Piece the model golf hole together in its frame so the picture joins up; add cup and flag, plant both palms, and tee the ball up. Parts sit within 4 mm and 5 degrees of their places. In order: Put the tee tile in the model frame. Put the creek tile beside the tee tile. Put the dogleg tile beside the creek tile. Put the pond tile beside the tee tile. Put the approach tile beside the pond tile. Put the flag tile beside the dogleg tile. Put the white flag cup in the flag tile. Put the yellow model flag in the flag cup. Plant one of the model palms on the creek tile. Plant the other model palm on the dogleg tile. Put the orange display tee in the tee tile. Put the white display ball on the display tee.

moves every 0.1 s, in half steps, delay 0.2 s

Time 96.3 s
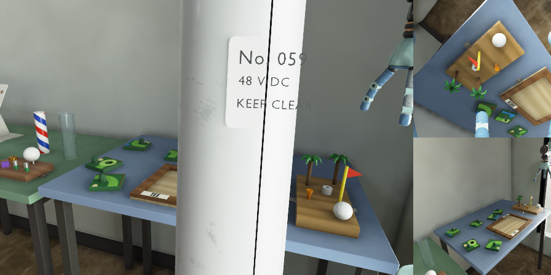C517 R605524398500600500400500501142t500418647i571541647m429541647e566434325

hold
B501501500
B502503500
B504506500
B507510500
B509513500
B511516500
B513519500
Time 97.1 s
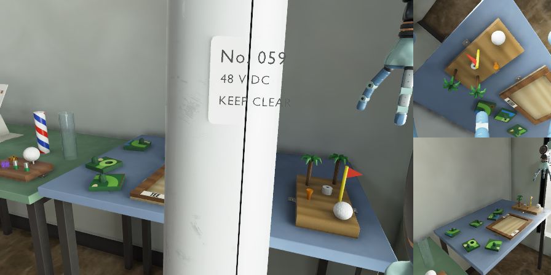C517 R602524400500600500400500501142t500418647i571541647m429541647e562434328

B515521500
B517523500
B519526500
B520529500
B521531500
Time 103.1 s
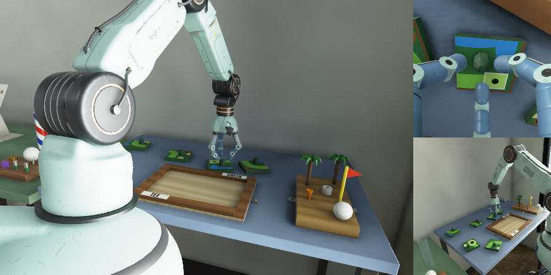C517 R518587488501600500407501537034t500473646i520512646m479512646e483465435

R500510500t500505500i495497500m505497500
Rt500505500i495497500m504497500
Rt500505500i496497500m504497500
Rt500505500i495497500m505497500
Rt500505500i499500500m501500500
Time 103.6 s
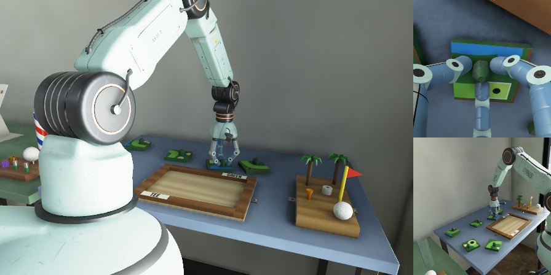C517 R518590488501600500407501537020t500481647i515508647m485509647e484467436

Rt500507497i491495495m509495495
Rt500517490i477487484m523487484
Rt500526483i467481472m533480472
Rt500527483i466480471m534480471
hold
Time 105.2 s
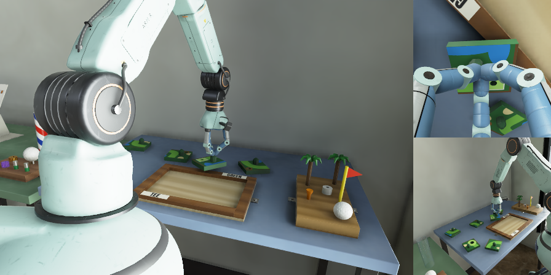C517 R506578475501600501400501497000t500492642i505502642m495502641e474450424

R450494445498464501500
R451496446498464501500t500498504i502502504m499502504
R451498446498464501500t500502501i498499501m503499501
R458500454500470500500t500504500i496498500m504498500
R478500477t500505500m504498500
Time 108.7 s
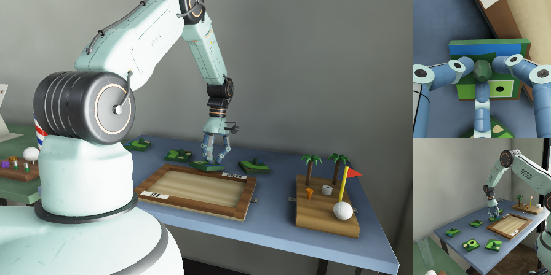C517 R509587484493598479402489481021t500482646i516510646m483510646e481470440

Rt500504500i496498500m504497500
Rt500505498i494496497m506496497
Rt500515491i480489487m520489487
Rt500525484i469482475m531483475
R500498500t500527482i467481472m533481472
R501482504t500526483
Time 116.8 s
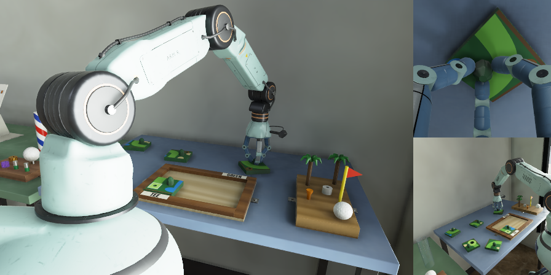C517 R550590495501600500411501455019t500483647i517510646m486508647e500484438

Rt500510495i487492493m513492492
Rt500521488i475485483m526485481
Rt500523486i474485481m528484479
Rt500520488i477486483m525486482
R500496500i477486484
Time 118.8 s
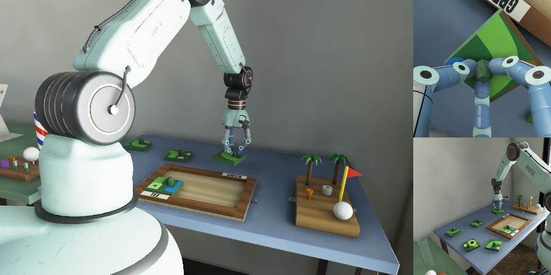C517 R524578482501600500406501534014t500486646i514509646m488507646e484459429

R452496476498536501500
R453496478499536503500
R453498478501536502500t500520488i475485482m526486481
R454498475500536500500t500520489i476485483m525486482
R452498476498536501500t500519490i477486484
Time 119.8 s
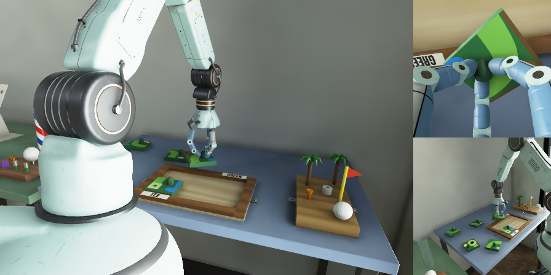C517 R497577469501600499453501588014t500486646i514508646m488507646e471448422

R454506477498536501500t500520488i475485482m526486481
R458506480498536501500t500519489i476485483m525486482
R460506481501536502500t500520488i475485482m526486481
R465508482501536502500t500519490i477485484m525486483
R467512483500536500500
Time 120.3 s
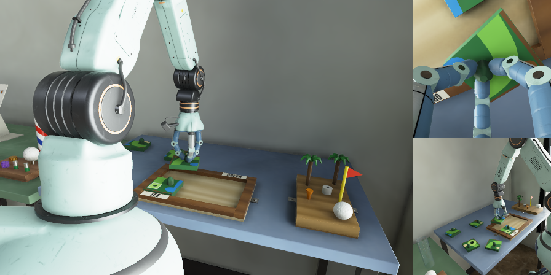C517 R485579463500600499486501599014t500486646i514509646m488507646e466445420

R476520488500528500500
R482524492500518500500
R490516496500510500500
R497506497
hold
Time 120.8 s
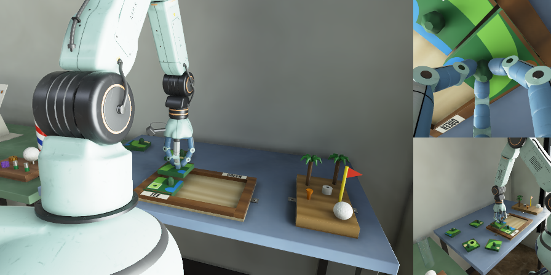C517 R480584461501600499505501600014t500486646i514508646m488507646e464445421

hold
R503500501500494500500
R503500503500490500500
R503502501
R502504499
R500508500
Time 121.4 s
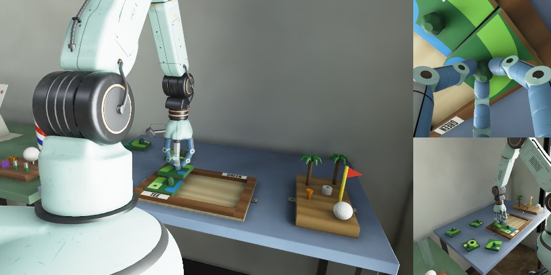C517 R480584461500600499501501600014t500486646i514508646m488507646e464446422

R500510500
R500512500
R500514500
R498514501
R498512501
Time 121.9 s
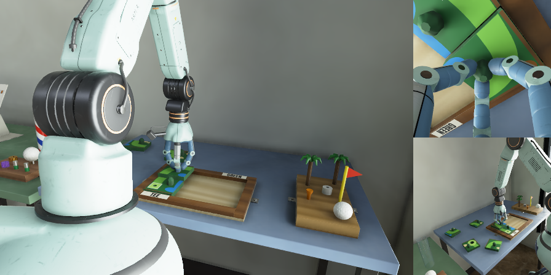C517 R481587461500600499501501600014t500486646i514508646m488507646e465448424

R498508501
R500506500
hold
Rt500521488i475485482m526486482
Rt500523486i472483478m528484478
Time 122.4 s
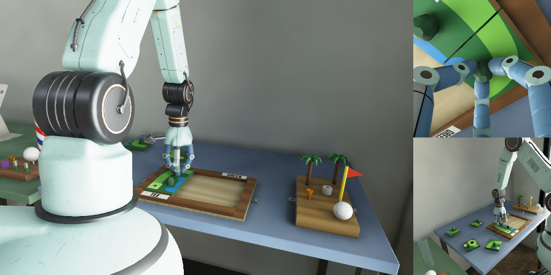C517 R480589461500600499501501600014t500486646i515508646m488507646e465449425

Rt500526484i469482475m531483475
Rt500521488i474485481m526486481
Rt500507497i491494495m510495495
R500500500t500499500i501500500m499500500
Rt500497500i503501500m497501500
Rt500495500i504502500m496502500
Rt500485500i512507500m487508500
R500496500t500487500
R500482500t500492500i506504500m491505500
R500466504
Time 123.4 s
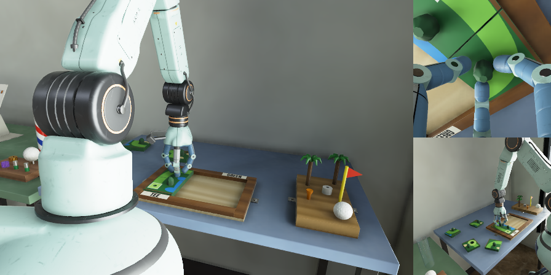C517 R480589461500600499501501600039t500472646i525514646m477513646e465449425

R500454526m499500500
R499452552
R499462578
R496474594
R497486602
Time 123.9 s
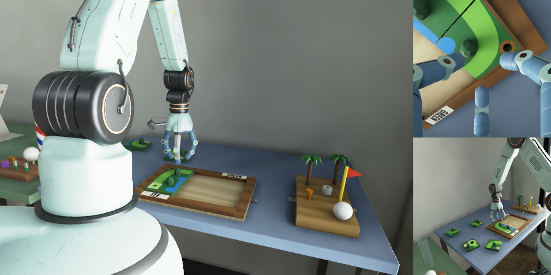C517 R480578471501600499501501600044t500470646i526515646m474515646e463446422

R497494602
R497500602503500501500
R499506600
R499516591
R499524578
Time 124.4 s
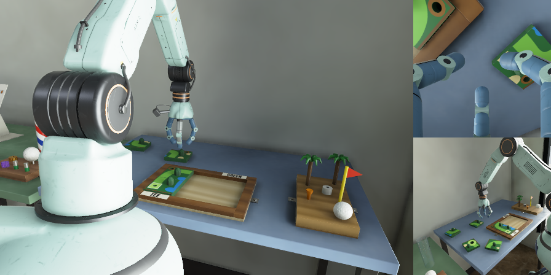C517 R479576501500600499501501600044t500470646i526515646m474515646e463458435

R497530553
R498532529
R500522511
hold
hold
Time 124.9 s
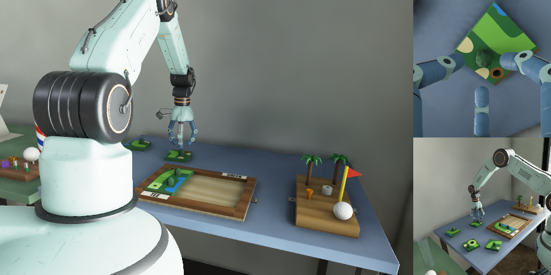C517 R479583512500600499501501600044t500470646i526515646m474515646e464469444

hold
R500514500t500505500i497498500m504498500
R500528500
R500532500t500505500i497498500
R500528500502500499500t500505500i497498500m504498500
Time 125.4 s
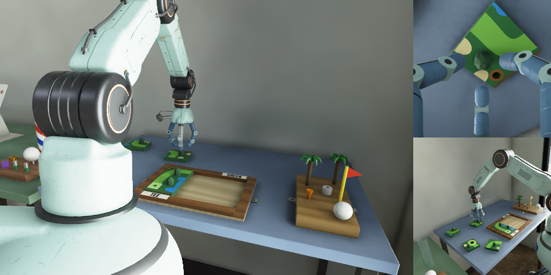C517 R479586512500600499501501600039t500474646i524514646m476514646e464470445

R500518500t500505500i497498500m504498500
R500510500t500505500i497498500
Rt500505500i497498500m504498500
Rt500505500i497498500m504498500
R500500500t500505500i496498500m504498500
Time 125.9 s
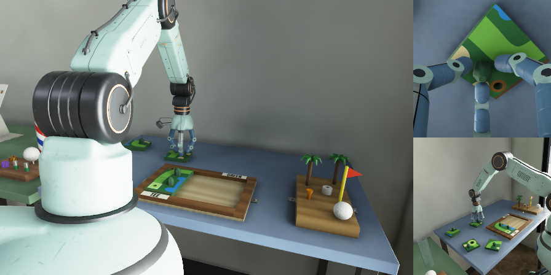C517 R479591512500600500501500600025t500482646i520511646m482511646e464472446

Rt500505500m504498500
Rt500505500i496498500m504498500
Rt500499500i496498500m499500500
Rt500501499i499500500m501499499
Rt500512494i487492493m515491492
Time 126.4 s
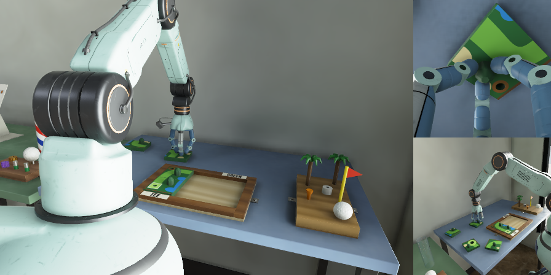C517 R479590512500600500501500600018t500486647i516509647m484509647e464472446

R500498500t500521489i477487485m525486484
R504482499t500521488i476486483m526485482
R508466493t500519489i476486483m525485483
R527456476500502500500
R548456457500504500500i476487484
R562464439500504500500t500520488i474486482m526485481
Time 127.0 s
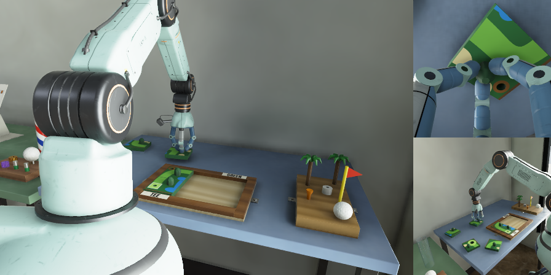C517 R482584509501600500501500600014t500489646i515508646m486508646e465468443

R566472427498504501500t500522486i471484479m529483478
R562478417498504501500t500525483i469483475m532481474
R553486412500504500500t500526483i467482474m533481473
R543492403
R534496401499504498500t500525483
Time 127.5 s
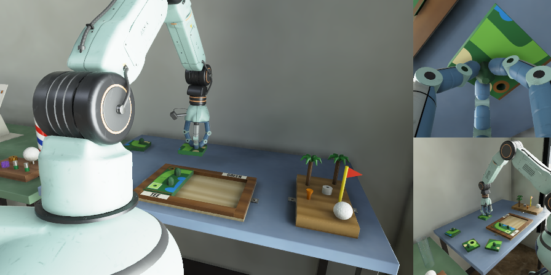C517 R497578492500600501505499600013t500489645i515508645m486508646e472455431

R522500399497504499500
R512506401498504501500
R504510406500504500500
R499516421499504498500
R496524446t500523485i470484477m531482476
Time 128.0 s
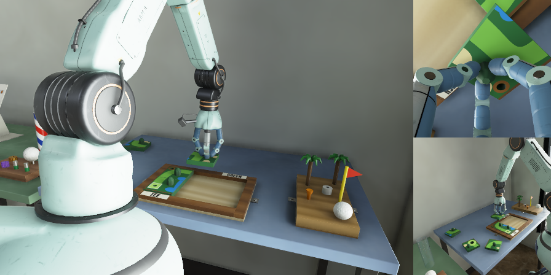C517 R504578464500600501508499600013t500490645i515509645m486508646e474446419

R496526469498502501500t500517490i476487484m525486483
R499518487
hold
R500500500
hold
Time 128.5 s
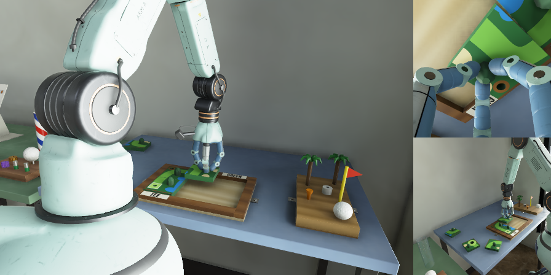C517 R503583454500600501510499599013t500489645i515509646m486509646e475446418

hold
R499502496502504499500
R499506492504508499500
hold
R499504498500502500500
R500508500
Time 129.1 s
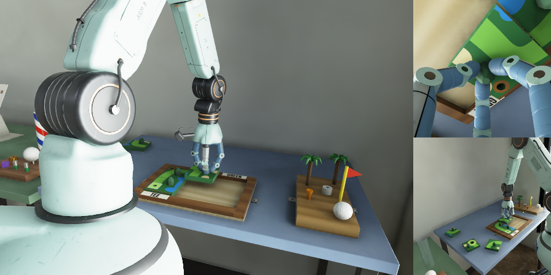C517 R503584453501600502514498599013t500489645i515509646m486509646e475446418

R500510500
R501514502i475488484
R499516503
R499514503
R499510503t501519489i474487482m527485481
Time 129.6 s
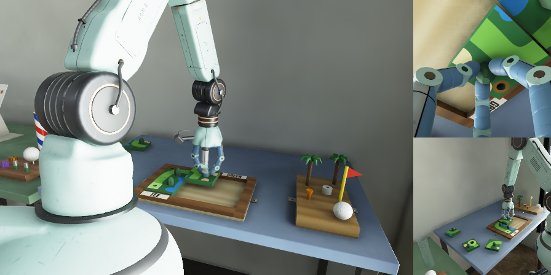C517 R503587453501600502514498599013t500489645i515509646m486509646e476448420

R499508503t501521487i471485479m530484477
R498506501t501524485i468484476m533482474
Rt501525484i467483474m534481472
R500502500
Rt501524484
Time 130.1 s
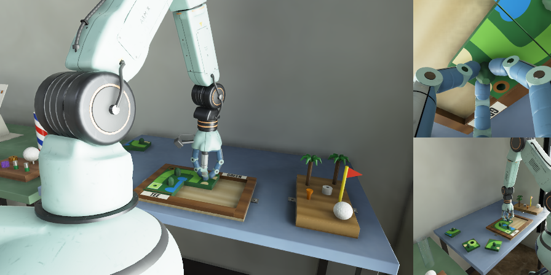C517 R503589453501600502514498599013t500490645i515509645m486509646e477449422

hold
Rt501519489i474487482m527485481
Rt500507497i490495495m510494495
R500500500t500499500i501500500m499500500
Rt500497500i502501500m498501500
Rt500495500i504502500m496502500
Rt500482500i513507500m488507500
R500496500t500483500i513507500m487507500
R498480501t500489500i506504500m493504500
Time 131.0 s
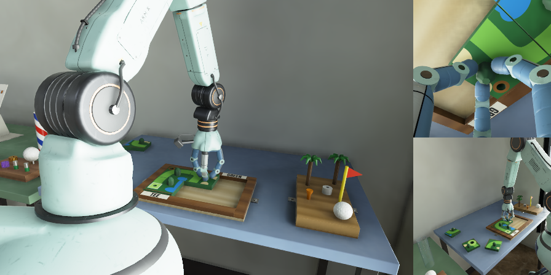C517 R503589453501600502514498599027t500481646i520512646m481512646e477449421

R496464506
R479460528i498499501
R460464552500498500500
R446472571
R439478580498498501500m500499500
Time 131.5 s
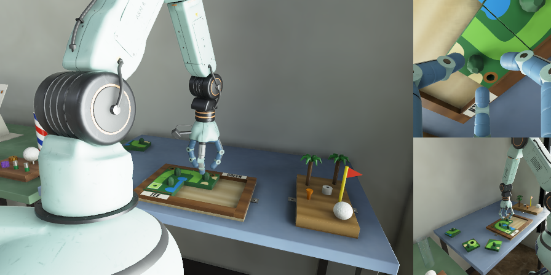C517 R497580461501600502513498599045t500470646i526515647m474516646e471445419

R434484584
R436490583501498502500
R436492583
R435494586501498502500
R437496585500496500500
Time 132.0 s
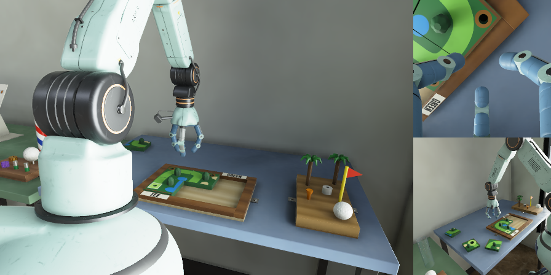C517 R479576484501600501512499599044t500470646i526515647m474515646e463449426

R436498583
R434498584501498502500
R436500583
R437502585501498502500
R435502586
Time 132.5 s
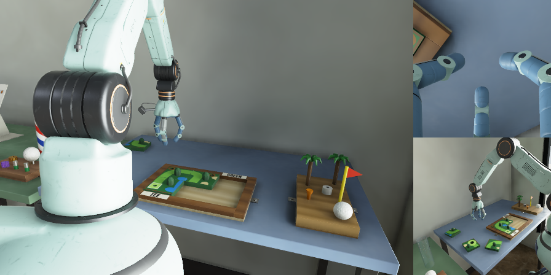C517 R461576507501600500510500600044t500470646i526515647m474515646e456459437

R434504584500498500500
R434506584502496499500
R436508583
R439510585501498502500
R443514579501498502500
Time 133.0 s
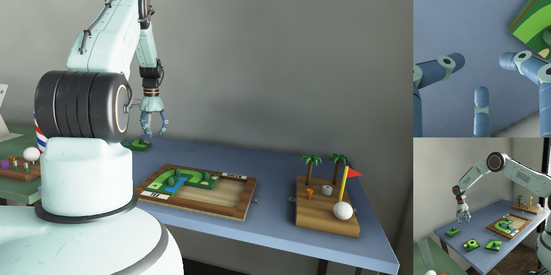C517 R443577530501600500508500600044t500470646i526515647m474515646e448477450

R450518569
R463524549503498501500
R477528529
R491518514
hold
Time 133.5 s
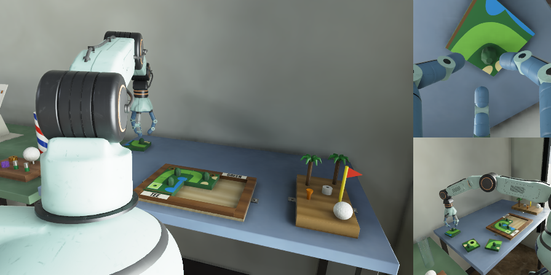C517 R433583544500600499506501600044t500470646i526515647m474515646e442502459

hold
hold
hold
hold
R501500502
R501498502
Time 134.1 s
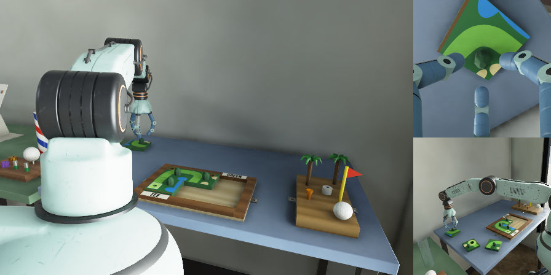C517 R433583544500600500506500600044t500470646i526515647m474515646e442503459

hold
hold
hold
R500514500t500504501i495497500m504498501
R500528500499500498500
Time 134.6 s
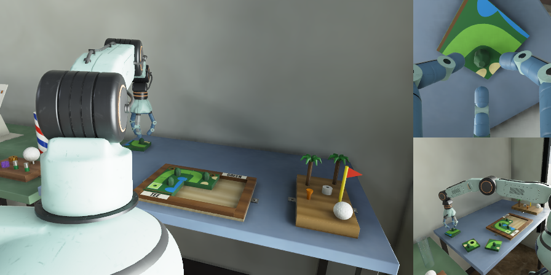C517 R433583544500600500506500600044t500470646i526515647m474515646e442503459

R500534500t500504500i495497500m504498500
R498528501t500506500i495497500m505497500
R500518500t500506500i495497500m505497500
R500510500t500505500i495497500m505497500
R500504500t500505500i495497500m505497500
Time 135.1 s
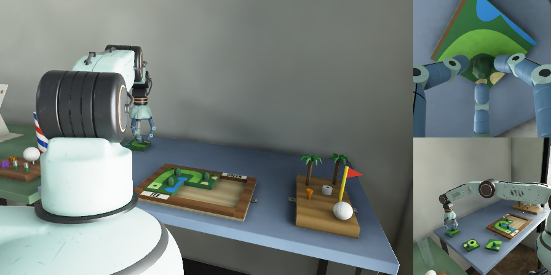C517 R433590544501600500506500600027t500479647i518511647m480511647e441508460

Rt500505500i495497500m505497500
Rt500505500i495497500m505497500
Rt500501499i499499499m506497499
Rt500506497i492495495m508496496
Rt500517491i478487485m521488486
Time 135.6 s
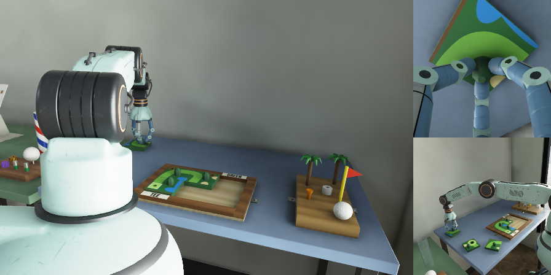C517 R433590544501600500506500600018t500483647i514508648m486508648e441508460

Rt500522488i472484481m526485481
Rm524486482
R500496500i474485482
R501480497
R505462491
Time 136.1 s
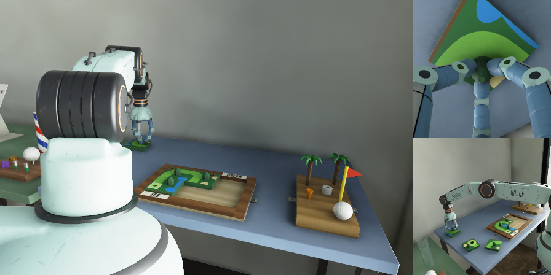C517 R433590544501600500506500600014t500484646i513507646m487507646e441508460

R517448472500502500500
R531444449500504500500
R545448428t500522487i473484480m526485481
R550458415498504501500t500525485i470482477m528484478
R552466408t500527483i468481473m531482474
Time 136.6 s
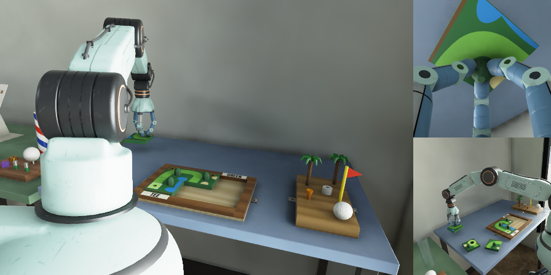C517 R441577532501600501508499600014t500484646i513507646m487507646e445483453

R556474407498504501500t500528482i466480471m532481473
R557482406
R556486407497504499500i467480471
R555488405497504499500
R555490405497504499500
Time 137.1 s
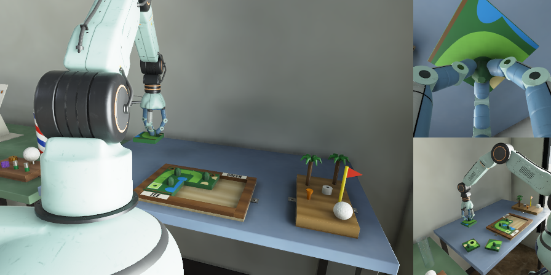C517 R454571509500600501511499599013t500485646i512507646m487507646e452459438

R557494406
R557496406497504499500
R557498406
R557500406498504501500
R556504407
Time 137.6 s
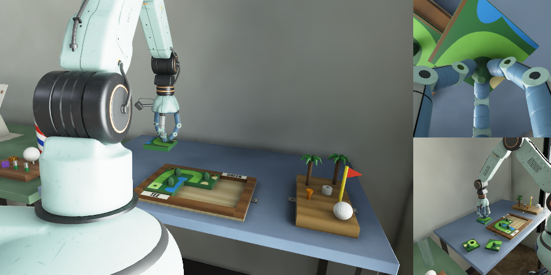C517 R470570483501600500514500599013t500485646i512507646m487507646e458446423

R556506407497502499500
R556508407499504498500
R556512409499504498500
R554518410497504499500
R553522412
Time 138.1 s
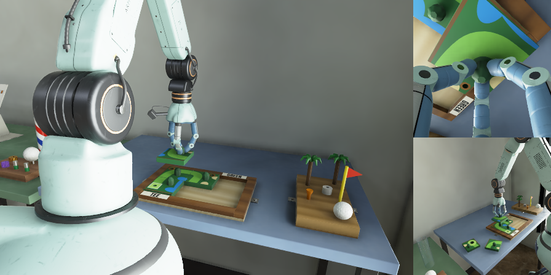C517 R485572458501600500517500598013t500485646i512507646m487507646e463439411

R548530421500502500500
R539536435499504498500
R524540458
R513538478
R505524491
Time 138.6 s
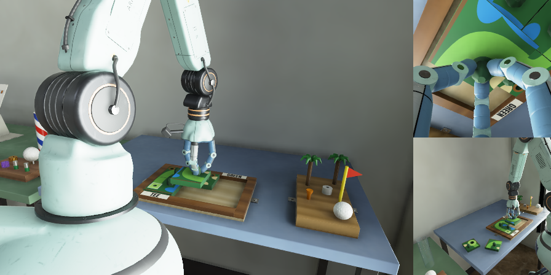C517 R497581438501600500520500598013t500485646i512507646m487507646e471440410

Rt500526485i470480475m530482476
Rt500520489i476483482m524486483
hold
hold
R501502502500500504500m523486483
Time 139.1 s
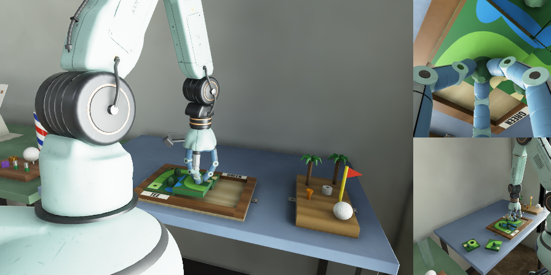C517 R498584437501600500520500598014t500484646i513507646m487507646e472442412

R500506500500498506500
R502508499
R502510499
R500514500
R498516501
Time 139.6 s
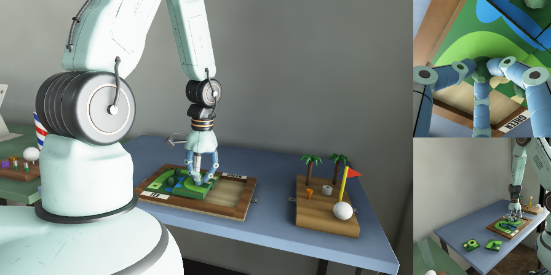C517 R498586437498600500519501598014t500484646i513507646m487507646e474443413

R498514501
R498512501
R498508501
R500506500
hold
